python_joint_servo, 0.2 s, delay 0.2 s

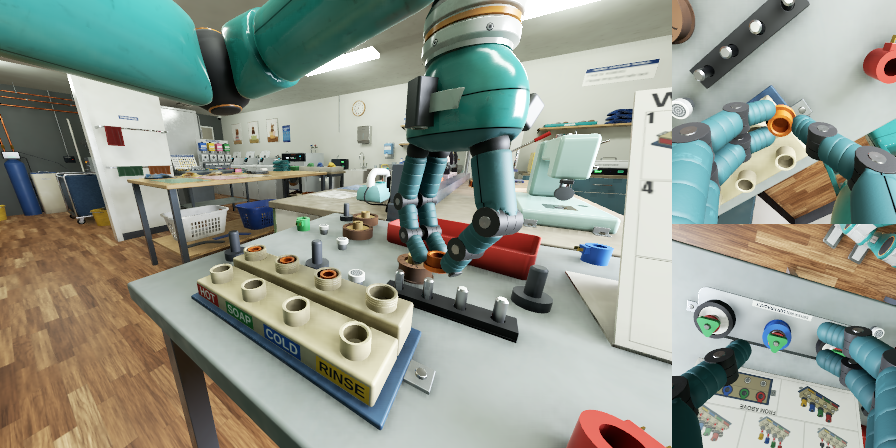R joints 103 89 -66 116 116 -101 -68, 361 -292 242, 1 0 -100, -52 86 0, 49, tips 0 -34 146, 12 33 147, -12 33 147. L joints 82 58 -57 121 -86 98 -36, 368 139 106, 0 -1 -100, -45 -89 1, 11, tips 0 14 145, 12 -14 146, -12 -14 146. Torso joints 483. Base. Camera 172 68 186, 66 70 -28, 73 -68 0
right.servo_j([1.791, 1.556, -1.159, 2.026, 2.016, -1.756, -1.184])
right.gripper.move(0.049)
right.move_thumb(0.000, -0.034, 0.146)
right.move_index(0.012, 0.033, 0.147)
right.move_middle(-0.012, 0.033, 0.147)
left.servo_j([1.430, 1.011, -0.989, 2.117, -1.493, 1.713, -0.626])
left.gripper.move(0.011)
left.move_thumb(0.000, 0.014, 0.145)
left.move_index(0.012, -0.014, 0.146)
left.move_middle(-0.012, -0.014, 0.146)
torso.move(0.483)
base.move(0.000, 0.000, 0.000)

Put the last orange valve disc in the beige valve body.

right.servo_j([1.791, 1.555, -1.160, 2.026, 2.015, -1.757, -1.183])
right.gripper.move(0.050)
right.move_thumb(0.000, -0.035, 0.146)
left.servo_j([1.354, 1.157, -0.929, 2.240, -1.457, 1.700, -0.987])
left.gripper.move(0.000)
left.move_thumb(0.000, 0.009, 0.143)
left.move_index(0.012, -0.012, 0.145)
left.move_middle(-0.012, -0.010, 0.145)
